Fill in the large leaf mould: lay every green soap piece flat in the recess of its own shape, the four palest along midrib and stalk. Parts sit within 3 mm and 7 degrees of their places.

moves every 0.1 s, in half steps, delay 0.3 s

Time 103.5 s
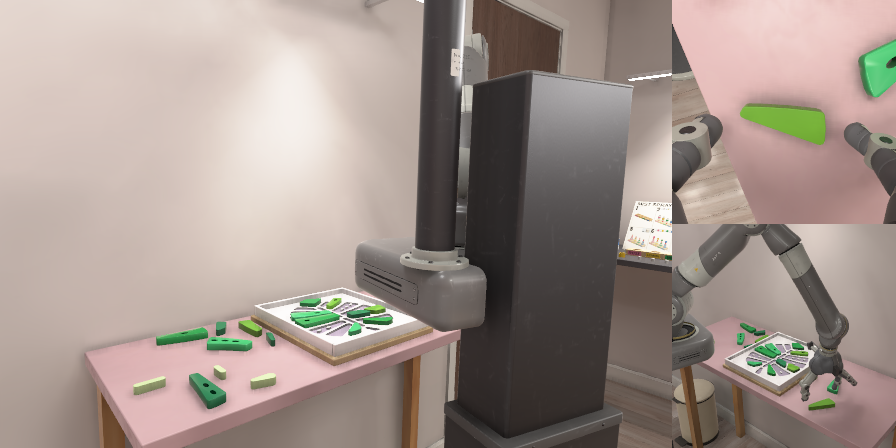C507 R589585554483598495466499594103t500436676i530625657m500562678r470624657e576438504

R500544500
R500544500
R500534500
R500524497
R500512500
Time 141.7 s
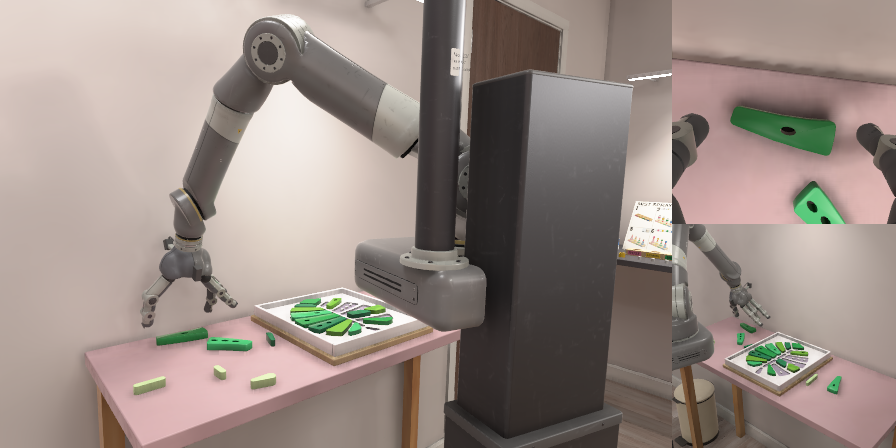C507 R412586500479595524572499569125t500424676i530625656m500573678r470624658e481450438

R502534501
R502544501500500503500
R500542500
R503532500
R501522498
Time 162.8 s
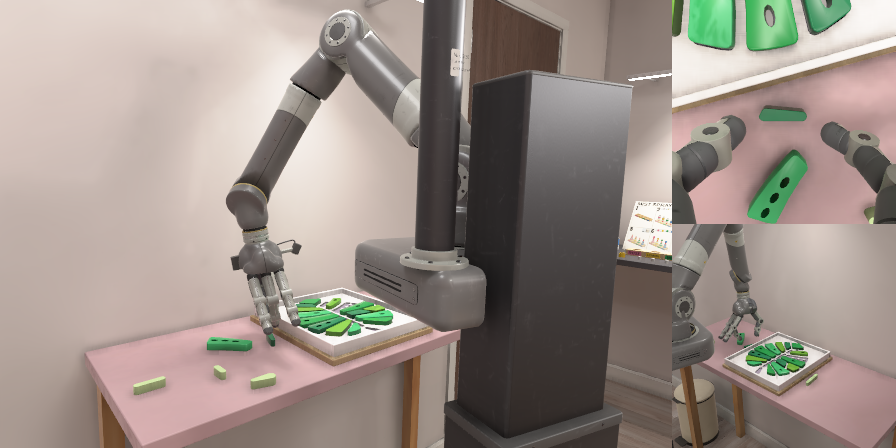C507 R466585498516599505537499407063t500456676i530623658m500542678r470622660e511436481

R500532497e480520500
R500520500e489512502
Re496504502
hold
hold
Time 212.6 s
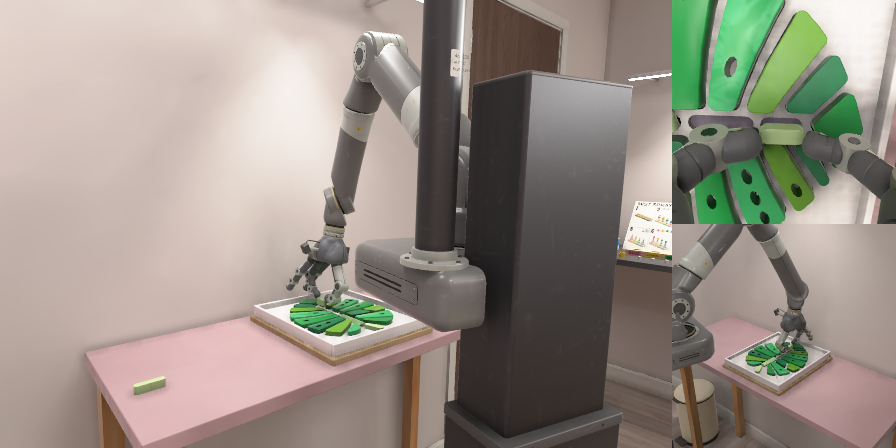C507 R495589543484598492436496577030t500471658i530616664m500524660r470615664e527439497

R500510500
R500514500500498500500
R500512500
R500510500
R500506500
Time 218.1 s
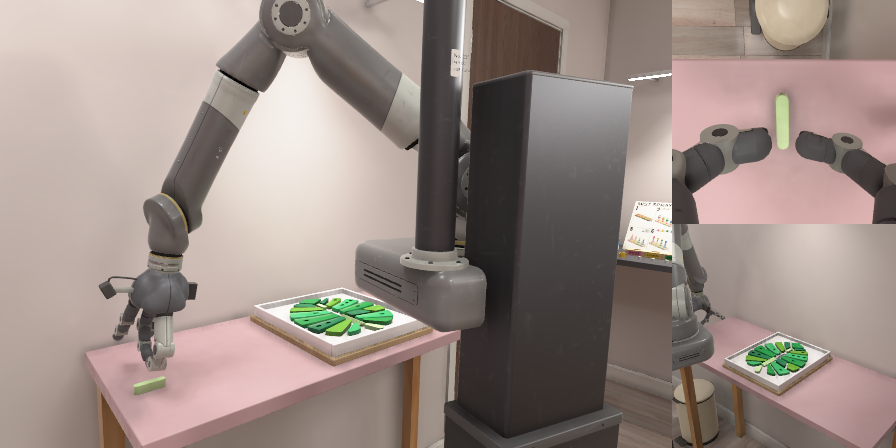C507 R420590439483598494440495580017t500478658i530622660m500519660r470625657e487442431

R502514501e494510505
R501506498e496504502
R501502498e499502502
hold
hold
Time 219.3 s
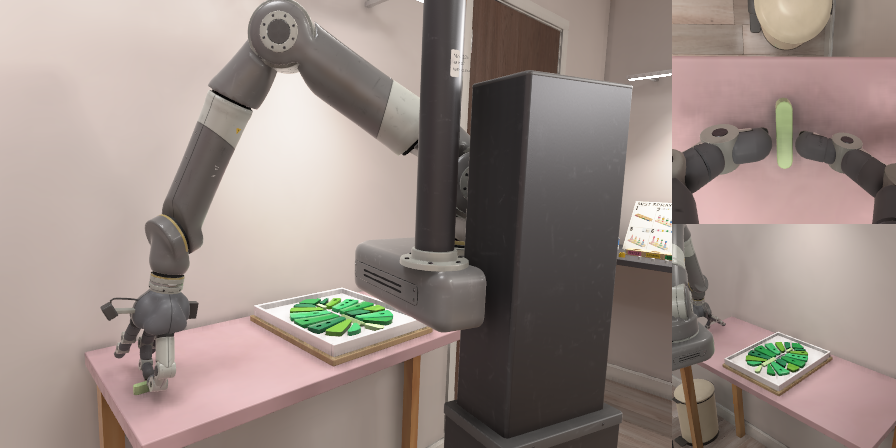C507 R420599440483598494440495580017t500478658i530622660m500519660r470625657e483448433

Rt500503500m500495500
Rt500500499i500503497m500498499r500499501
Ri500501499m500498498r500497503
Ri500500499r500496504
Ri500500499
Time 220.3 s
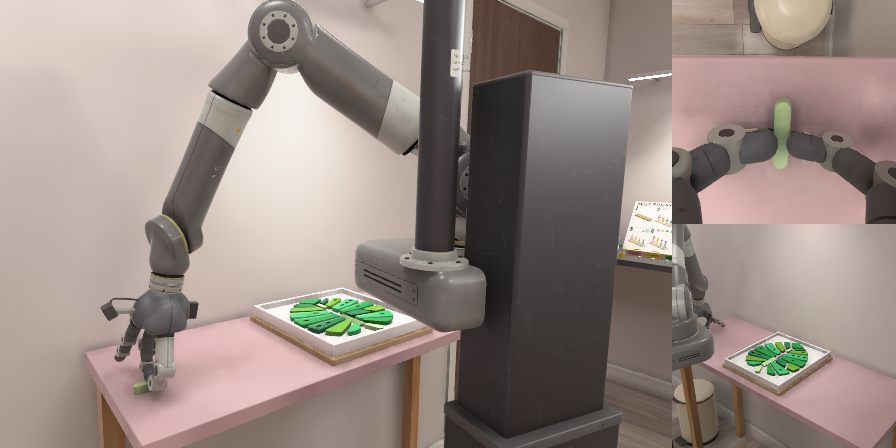C507 R420599440483598494440495580006t500483658i530616664m500512660r470621660e483448433

R503450502500498500500
R508430509500494500500i500503497r500499501
R524416528500486500500
R543414549498476499500
R564440572498466499500
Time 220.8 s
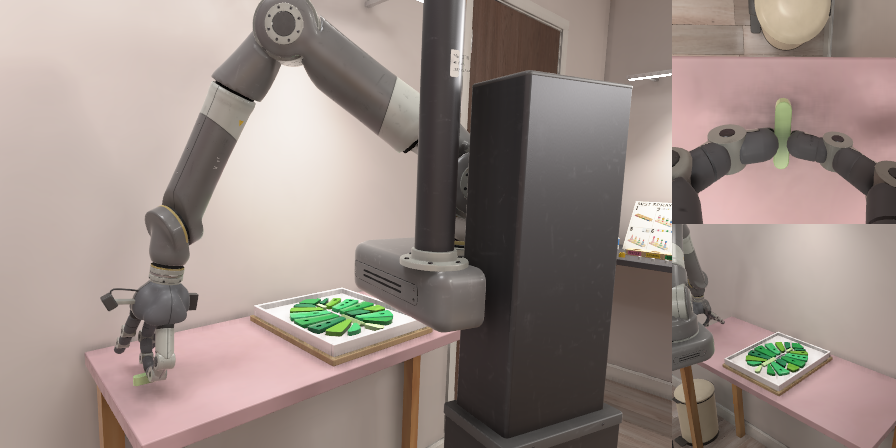C507 R420595440483598494440495580005t500483658i530616664m500512660r470621661e486444432

R581472589500456497500e546466573
R586494596500452497500e539480578
R586500596500452497500e537488582
R588500597498452499500e538492577
R586500596498452499500
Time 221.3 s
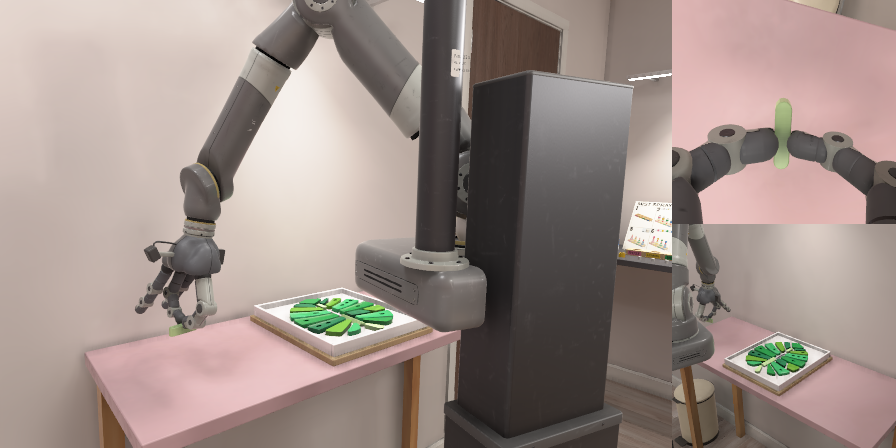C507 R431576452484598490424494564005t500483658i530614666m500512660r470620661e501429444

R586500596500452497500
R586500596500454497500
R586500596500454497500
R586500593500452497500
R585500594501452498500
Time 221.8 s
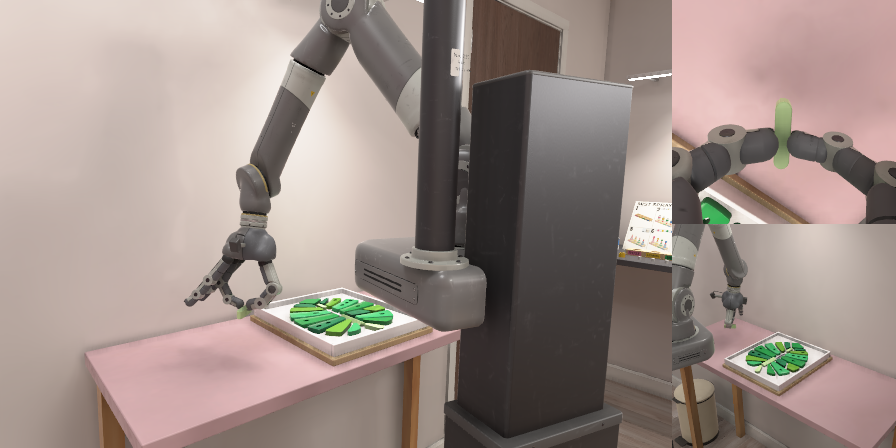C507 R458576481492598484402495518005t500483658i530614666m500512660r470620661e512426465

R585502594501452498500
R587502594500452497500
R586504593501454498500
R579520588501456498500e518522543
R569538578501460498500
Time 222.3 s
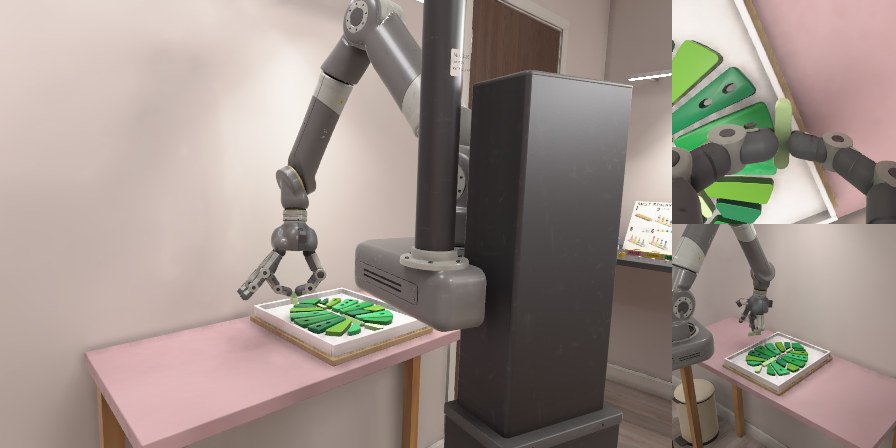C507 R482576507501598482404496472005t500483658i530614666m500512660r470620661e524428480

R550550557501472498500
R531552535501484498500
R514538515503492500500
R502522501
R500510497
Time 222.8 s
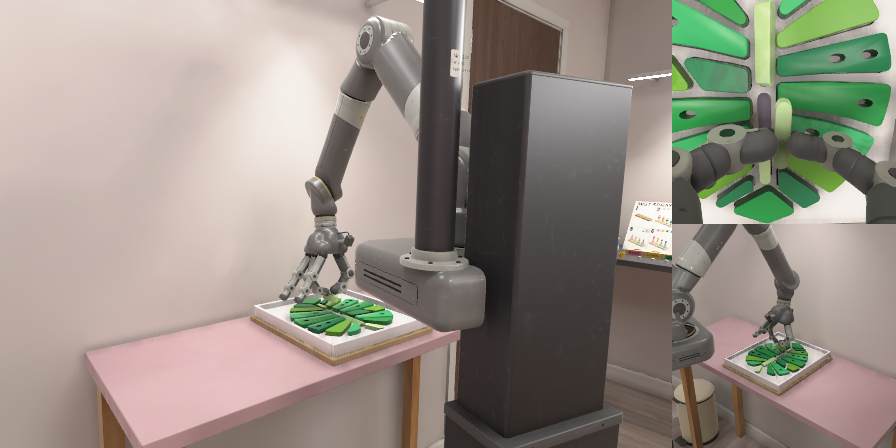C507 R502583529508598483421496438005t500483658i530614666m500512660r470620661e529435493

hold
hold
hold
R499504502
R499510504497502500500
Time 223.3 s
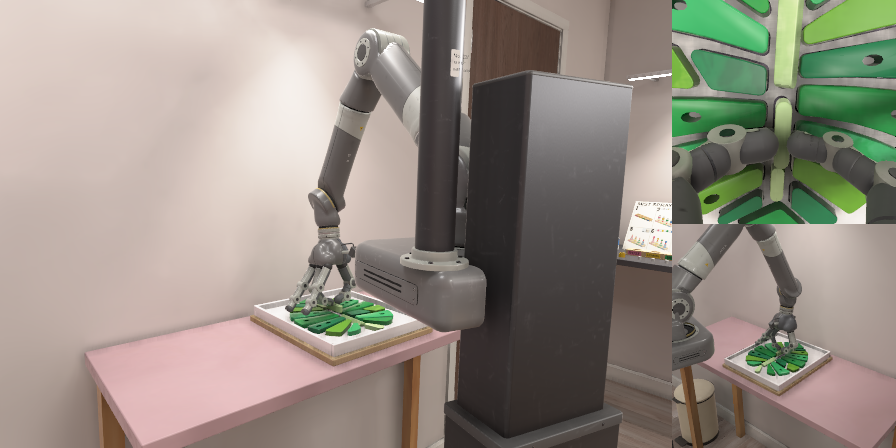C507 R504589531509598485424497435005t500483658i530614666m500512660r470620661e528438497

R499512504
R500512503
R500508500
R500506500
hold
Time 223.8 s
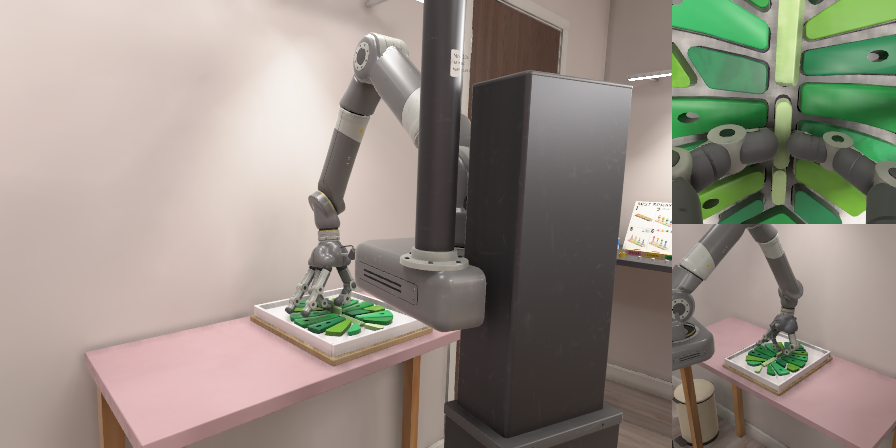C507 R504591532508598483423496436006t500483658i530614666m500512660r470620661e528440499

hold
hold
R501500498499500502500
R501500498
hold
hold
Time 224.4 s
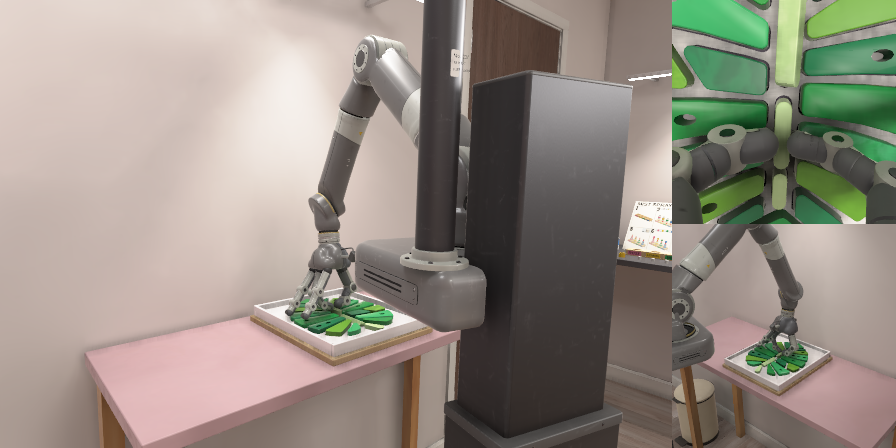C507 R504592532508598484423496436006t500483658i530614666m500512660r470620661e528441499

hold
Rt500501500i500503498m500499500
Rt500499500i500501500m500499500
Rt500498500m500502500
Rt500497500m500503500
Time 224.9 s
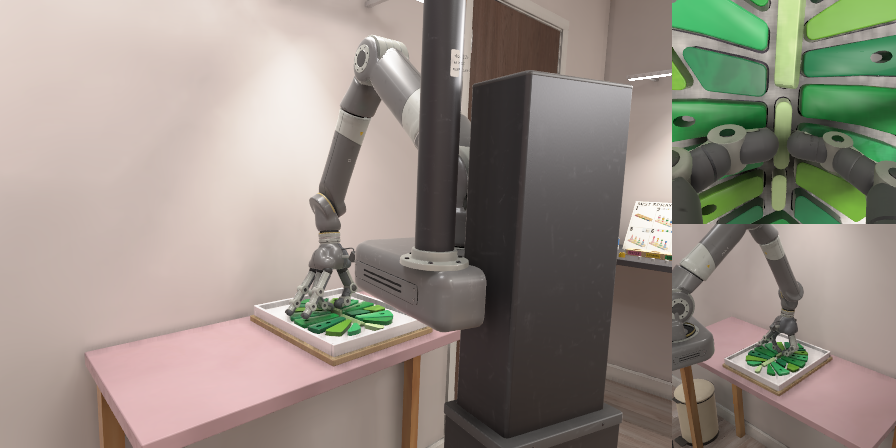C507 R504592532508598483423495436006t500483658i530614666m500512660r470620661e528441500

Rt500495500i500503498m500507500r500501499
Rt500496500i500507495r500503497
Ri500508494r500504496
Ri500506495
Ri500505496
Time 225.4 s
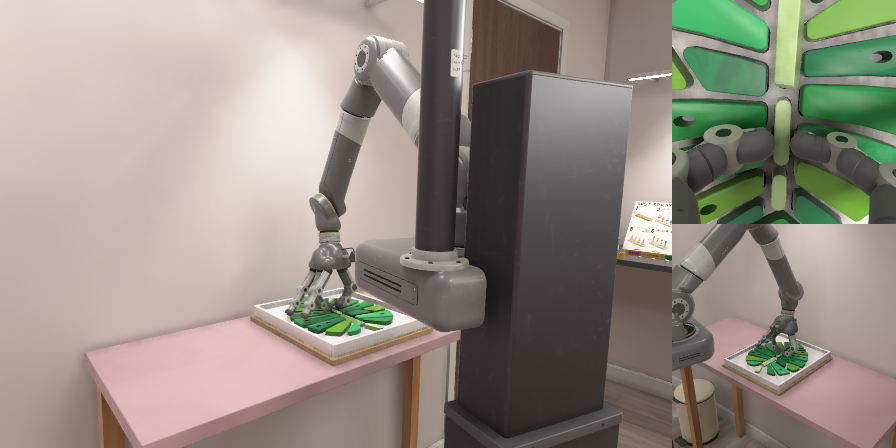C507 R504592532508598483423495436013t500480658i530616664m500517660r470620662e528441500

Ri500503497r500503497
hold
Ri500502498
Ri500504496r500503497
Rr500503497
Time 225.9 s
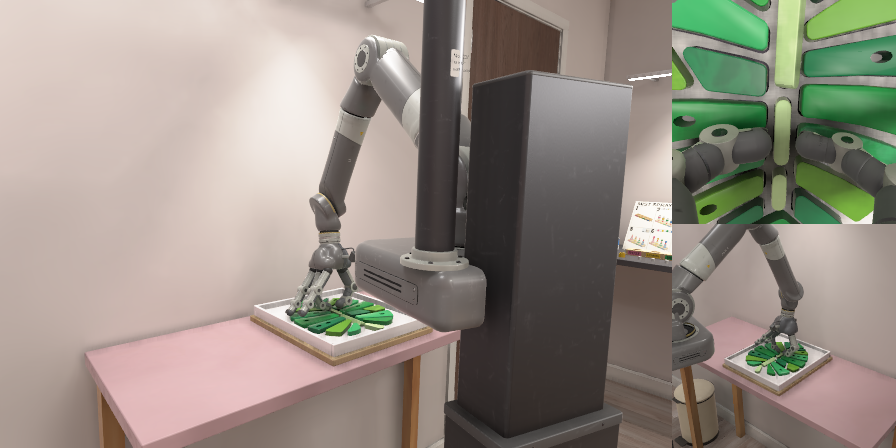C507 R504592532508598483423495436018t500478658i530622659m500519660r470618662e528441500

Rr500505496
R500490500t500492500i500505496m500508500r500506495
R500472500t500484502m500517502r500507494
R504450495498500499500t500482509i500503497m500524515r500505495
R509430487497500498500t500475517m500522516
R520414473493500492500t500471515m500526513r500503497
R535406456489500485500t500469510m500527506r500505496
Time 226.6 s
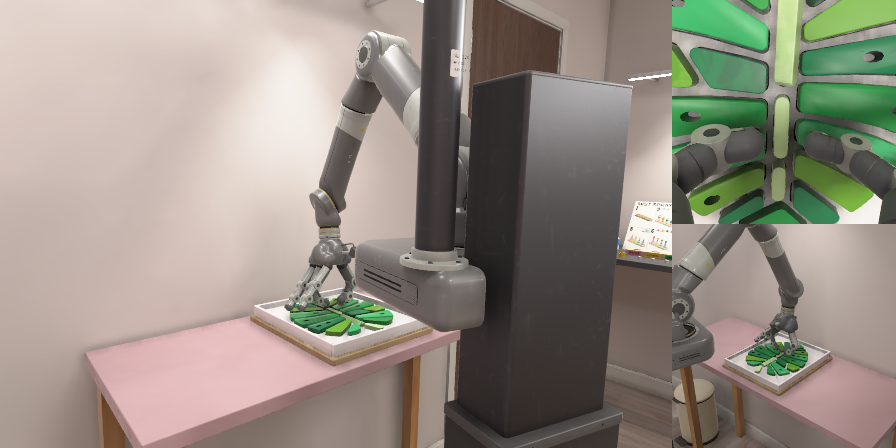C507 R504588532507598483423495436036t500470659i530625657m500529662r470622660e529439498

R541404448487500481500t500469504m500529502
R541404444484500481500t500471500m500527500r500504496
R536414452487500483500t500477499m500523499r500501499
R525434466489500487500m500515499
R513458482
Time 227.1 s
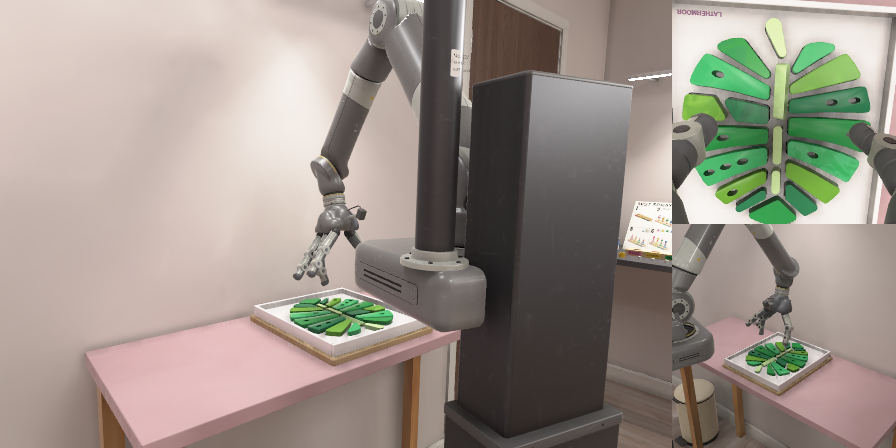C507 R511566523516596477423498436112t500431677i530625657m500567679r470624658e535425484

R505484494t500496499
hold
hold
R500500500498500499500
hold
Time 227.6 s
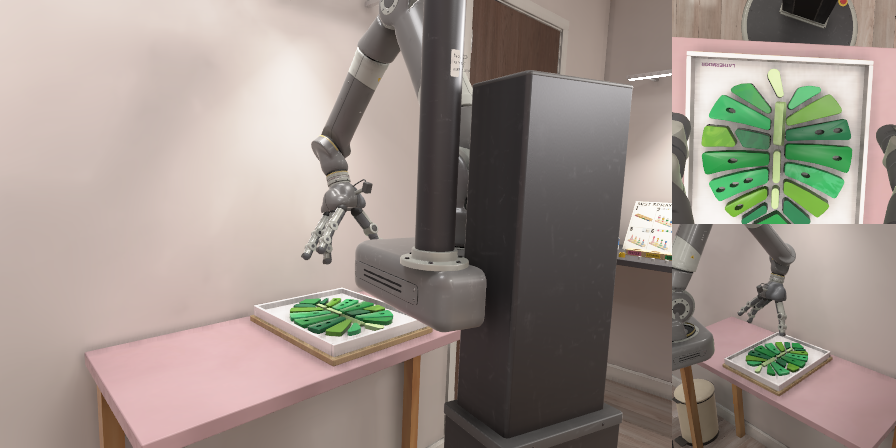C507 R517551515524593471423500436152t500408676i530625657m500591678r470625657e540419474

hold
R500502503501512498500
R498504506503526500500
R494510508503548502500
R495514511506568502500
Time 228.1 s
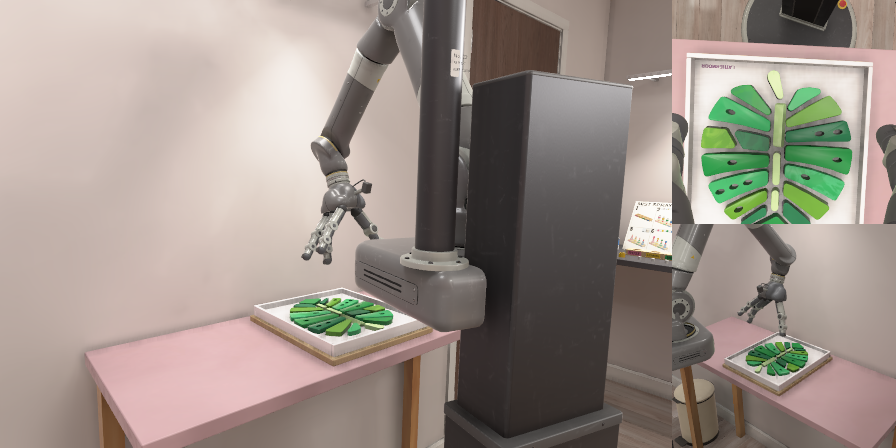C507 R517551515524592470423499436152t500407675i530625657m500591678r470625657e539419475

R496516512506582502500
R493516512509588502500
R492516511510592500500e505492489
R493516510508592499500
R490516510507590498500
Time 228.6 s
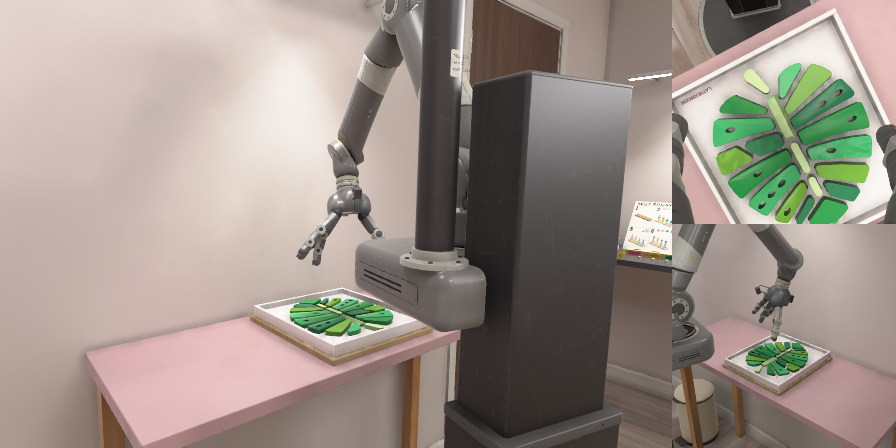C507 R515554517504594466400501492152t500407675i530625656m500591678r470625657e541420477

R490516510508590496500
R490514510506592495500
R490514507505592494500
R488516509505592494500
R487516511503590492500
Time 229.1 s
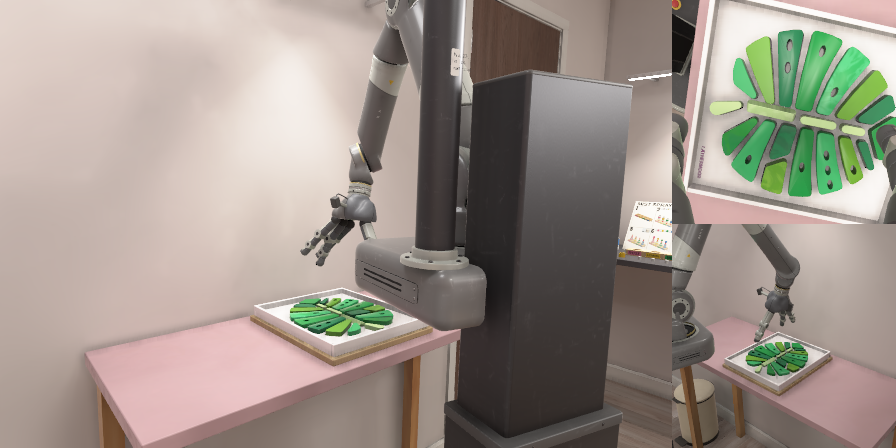C507 R512559521482596479431503572152t500407675i530625656m500591678r470625657e542418474

R488516509500588493500
R487516508500586493500
R486516509500586493500
R486514509498588493500
R487516511495588494500e444514481
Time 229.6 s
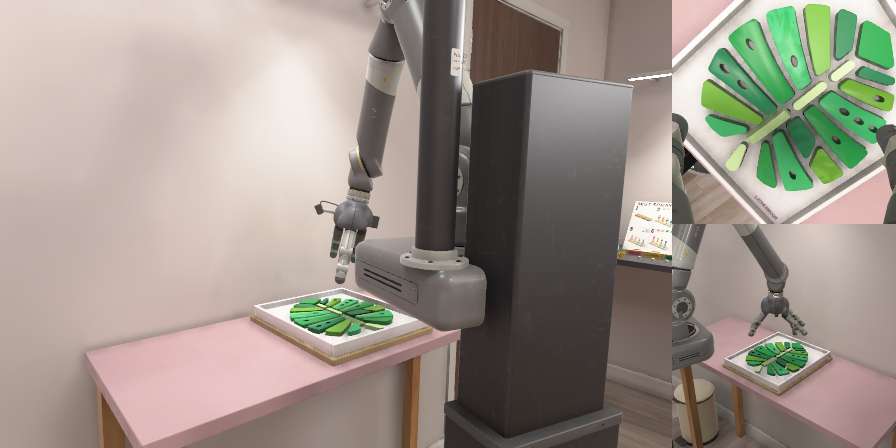C507 R509563523479598497503504600152t500407675i530625656m500591678r470625657e539416468

R486516512494590495500e434520481
R486516512495590496500
R486516512495590496500
R487518511494590498500
R486518512493590500500
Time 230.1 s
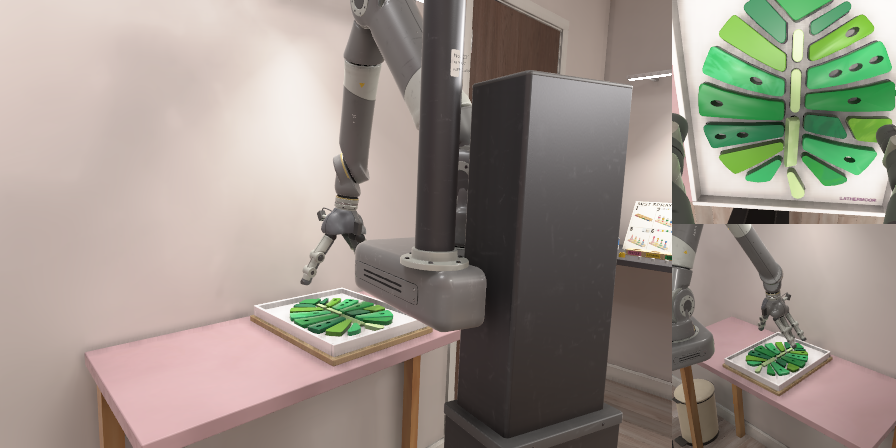C507 R505568527488599507578505562152t500407675i530625656m500591678r470625657e525420464

R488522513492592501500
R487528515493590502500
R488538513495586504500
R490546510496578505500
R492540507498558503500
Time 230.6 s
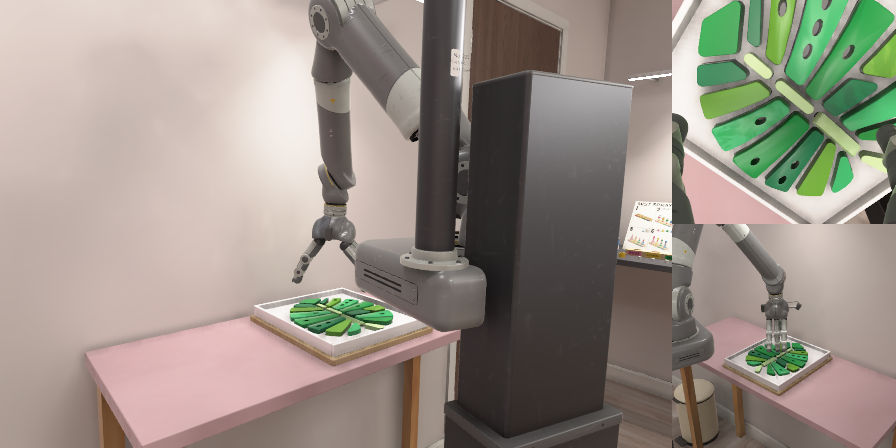C507 R502574530496600506595506470152t500407675i530625656m500591678r470625657e506429461

R496526505499536502500
R498512503500518503500
hold
hold
hold
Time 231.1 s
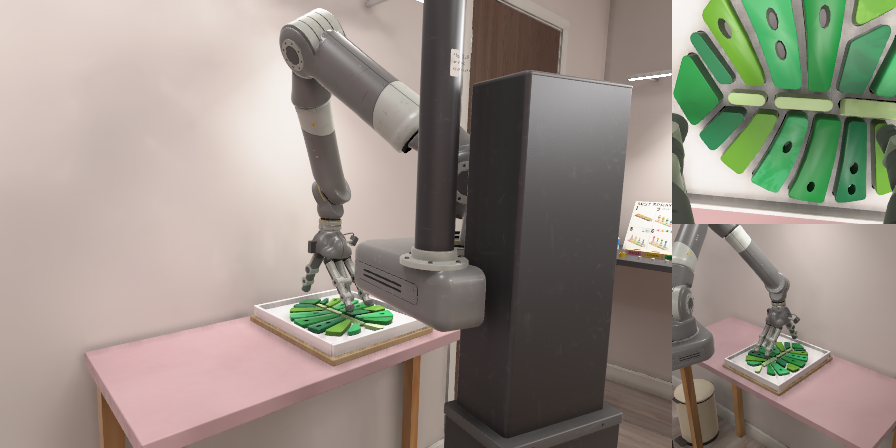C507 R499583533497600505564506423152t500407675i530625656m500591678r470625657e493442462

R501508498498498499500
R501514498
R500514500
R500512500
R503508500
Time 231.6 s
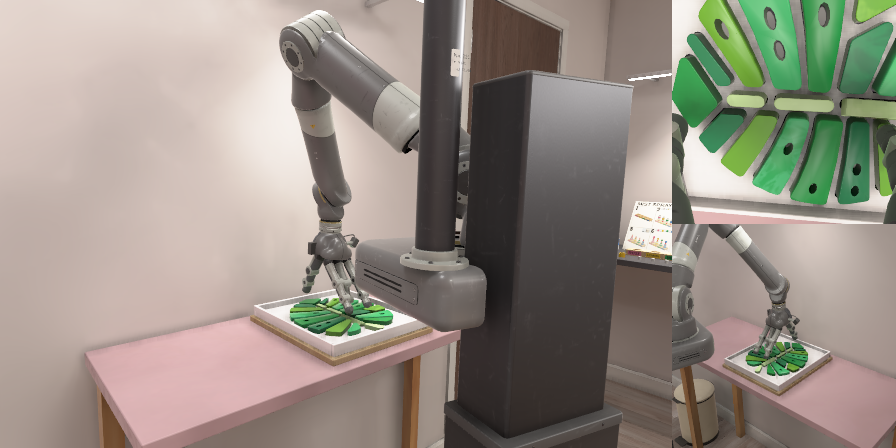C507 R499584532496600505563506423152t500407675i530625656m500591678r470625657e492442463

R503504502
R505500504
R506500505
R508500506
R506498505
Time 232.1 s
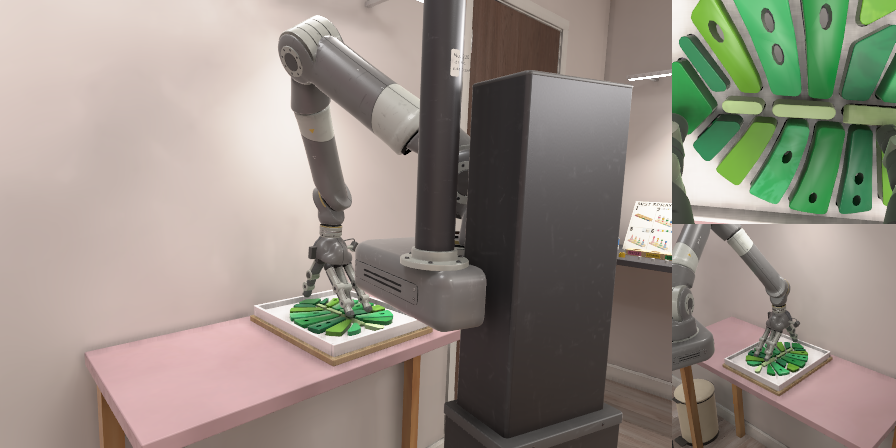C507 R500587533497600505564506423152t500407675i530625656m500591678r470625657e492444464

R506498505
R507498508
R507498508
R506498505
R506498505
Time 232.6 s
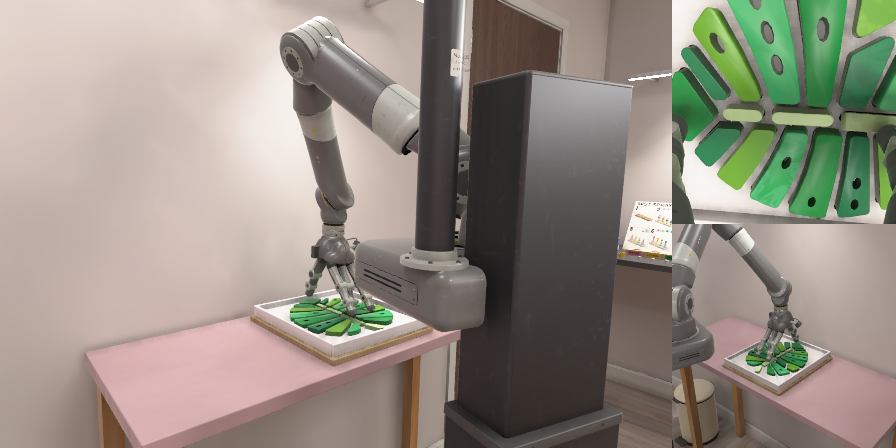C507 R502586534497600505563506423152t500407675i530625656m500591678r470625657e492444466

R508498506
R508500506
R506500505
R505500504
hold
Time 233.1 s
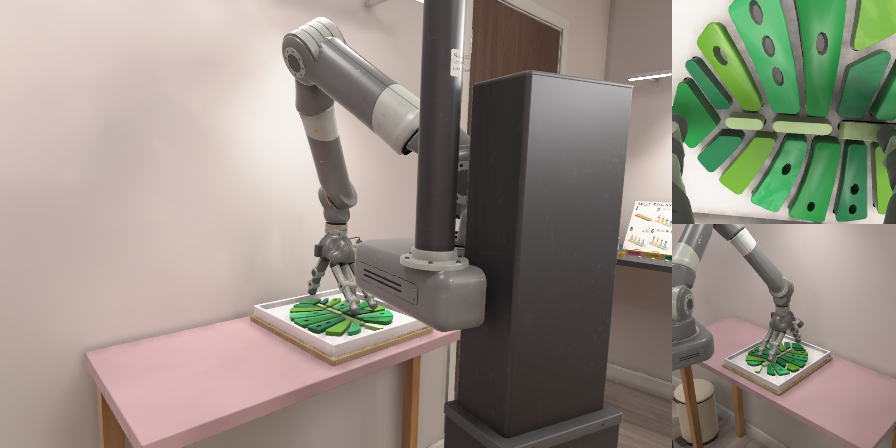C507 R503586536496600505564506423152t500407675i530625656m500591678r470625657e493444467

R500500500
hold
R498498499
R494494498
R488492496
R483494490
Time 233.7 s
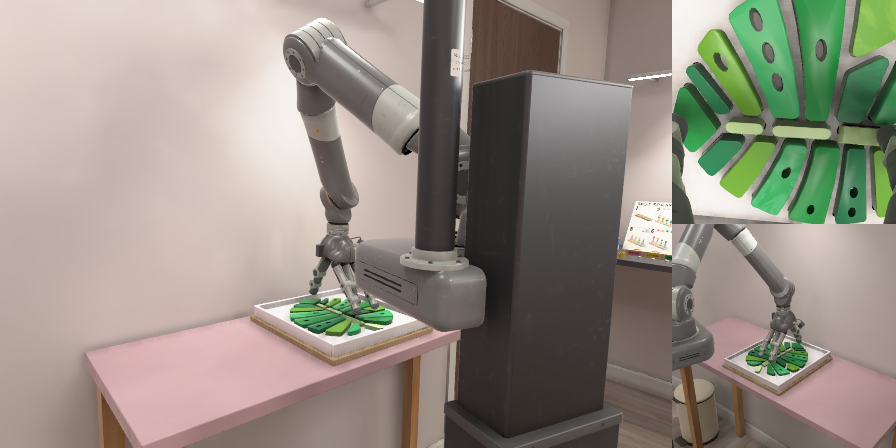C507 R504586537496600505563506423152t500407675i530625656m500591678r470625657e493444468

R480496483
R480502483
R483506485
R489508492
R495508496
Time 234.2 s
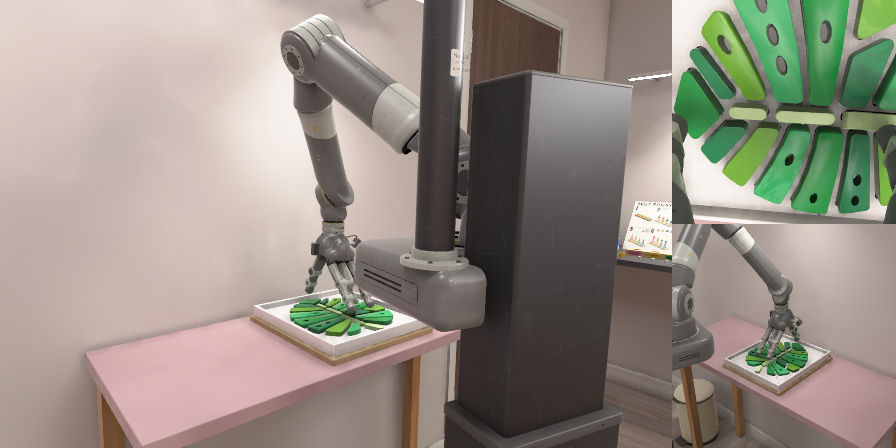C507 R501585534496600505564506423152t500407675i530625656m500591678r470625657e493443465

R498506499
R502504501
R505504504
R506502505
R506500505
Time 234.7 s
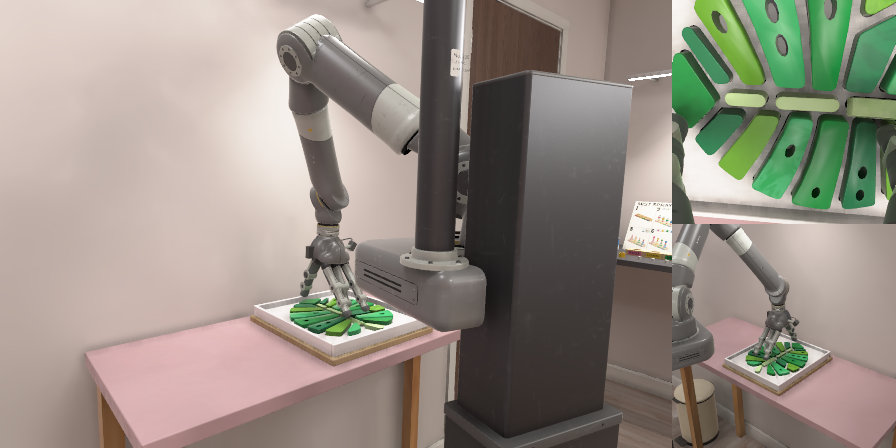C507 R498586532497600505564506423152t500407675i530625656m500591678r470625657e491444463

R506500505
R506500505
R508500506
R508500506
R508500506m500499501
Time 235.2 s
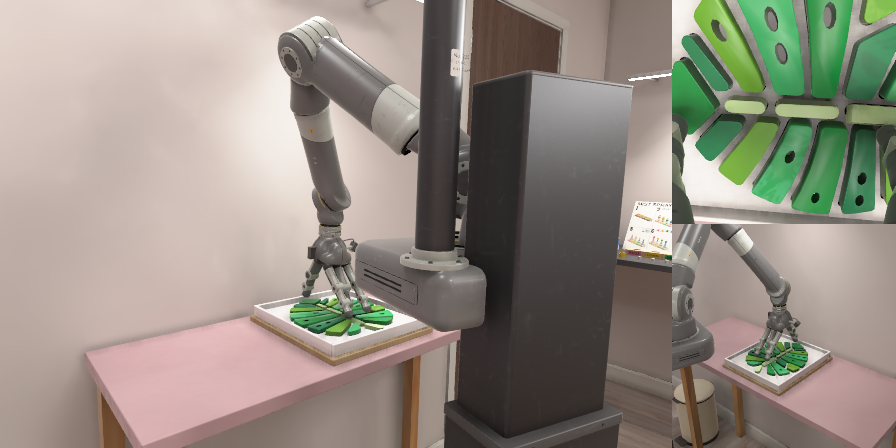C507 R499587533496600505563506423152t500407675i530625656m500591678r470625657e492444465

hold
hold
hold
Rm500498501
hold
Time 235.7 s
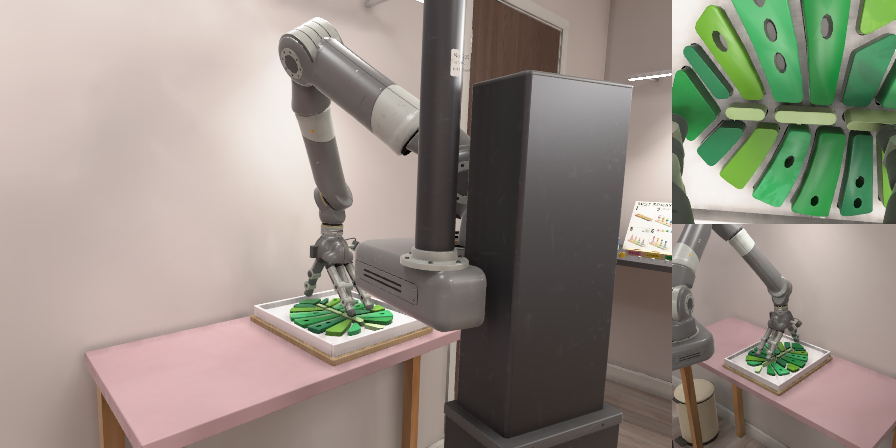C507 R501587534497600504563505423152t500407675i530625656m500592678r470625657e492445466

hold
R500500500
R500498500m500498501
R500496500m500498501
R500494500m500498501
R502494501m500499500
R504496501m500501499
